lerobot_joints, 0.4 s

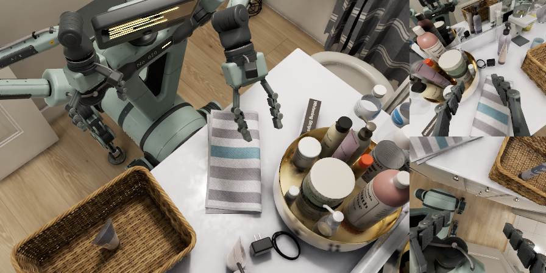R joints 22 124 44 130 149 -105 50, 230 -246 171, 21 -9 -97, 9 -99 11, 116. L joints 154 24 -112 103 -72 60 59, 545 -26 237, 70 -24 -67, -32 -95 0, 66. Torso joints 231. Camera 760 -420 1016, -33 32 -89, 69 72 1
{"right_j1.pos": 22.3, "right_j2.pos": 123.9, "right_j3.pos": 43.8, "right_j4.pos": 130.0, "right_j5.pos": 148.7, "right_j6.pos": -104.8, "right_j7.pos": 50.4, "right_grip.pos": 100, "left_j1.pos": 153.8, "left_j2.pos": 24.0, "left_j3.pos": -111.6, "left_j4.pos": 102.7, "left_j5.pos": -72.2, "left_j6.pos": 60.0, "left_j7.pos": 58.8, "left_grip.pos": 57, "t1.pos": 231.2}

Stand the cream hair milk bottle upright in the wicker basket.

{"right_j1.pos": 22.3, "right_j2.pos": 124.0, "right_j3.pos": 43.9, "right_j4.pos": 129.8, "right_j5.pos": 148.8, "right_j6.pos": -104.9, "right_j7.pos": 50.3, "right_grip.pos": 100, "left_j1.pos": 152.3, "left_j2.pos": 29.2, "left_j3.pos": -112.8, "left_j4.pos": 100.3, "left_j5.pos": -77.0, "left_j6.pos": 71.7, "left_j7.pos": 63.6, "left_grip.pos": 57, "t1.pos": 230.2}
